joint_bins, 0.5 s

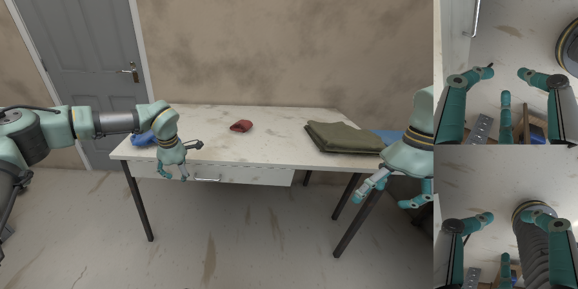R joints 113 56 -102 94 -117 118 9, 496 -360 934, 0 0 -100, -98 20 0, 81, tips 0 -30 146, 31 17 146, -70 40 147. L joints 105 38 -108 91 -113 88 -102, 587 218 853, 19 -2 -98, -62 -78 -11, 44, tips 0 30 146, 26 -15 147, -26 -15 146. Torso joints 229. Base. Head 8 32. Camera 115 12 1286, 84 12 -53, 14 -99 0

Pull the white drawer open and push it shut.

128 128 128 128 128 128 128 146 128 128 128 128 128 128 128 128 128 118 108 119 115 106 103 104 78 128 128 128 128 128 128 128 128 128 128 128 128 128 128 128
